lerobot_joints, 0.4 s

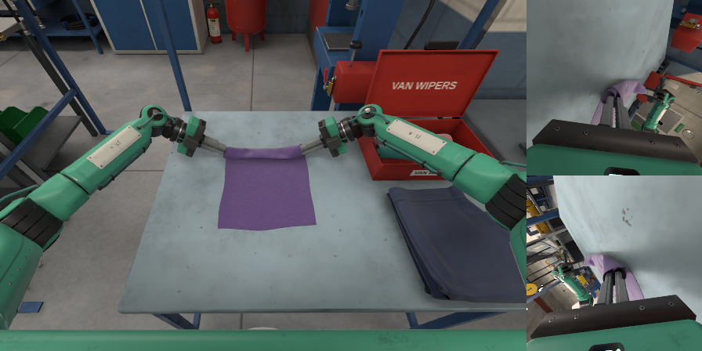R joints 64 38 -75 71 -51 59 -156, 688 -128 35, -1 85 -52, -25 -51 -82, 6. L joints 53 34 -54 71 -68 67 -149, 692 132 35, 1 -85 -52, 26 -50 82, 6. Torso joints 608. Base. Head 0 50. Camera 133 0 575, 64 0 -77, 0 -100 0
{"right_j1.pos": 63.5, "right_j2.pos": 38.0, "right_j3.pos": -74.9, "right_j4.pos": 71.0, "right_j5.pos": -51.1, "right_j6.pos": 59.3, "right_j7.pos": -155.7, "right_grip.pos": 5, "left_j1.pos": 52.6, "left_j2.pos": 34.2, "left_j3.pos": -54.0, "left_j4.pos": 71.1, "left_j5.pos": -67.7, "left_j6.pos": 67.2, "left_j7.pos": -149.4, "left_grip.pos": 5, "t1.pos": 608.4, "forward.pos": 0.0, "left.pos": 0.0, "turn_left.pos": 0.0, "pan.pos": -0.1, "tilt.pos": 50.0}

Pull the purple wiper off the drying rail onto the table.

{"right_j1.pos": 63.7, "right_j2.pos": 39.5, "right_j3.pos": -74.1, "right_j4.pos": 71.0, "right_j5.pos": -50.5, "right_j6.pos": 61.1, "right_j7.pos": -156.2, "right_grip.pos": 8, "left_j1.pos": 52.9, "left_j2.pos": 35.8, "left_j3.pos": -53.2, "left_j4.pos": 71.2, "left_j5.pos": -66.8, "left_j6.pos": 68.8, "left_j7.pos": -149.9, "left_grip.pos": 5, "t1.pos": 608.4, "forward.pos": 0.0, "left.pos": 0.1, "turn_left.pos": 0.0, "pan.pos": -0.1, "tilt.pos": 49.9}
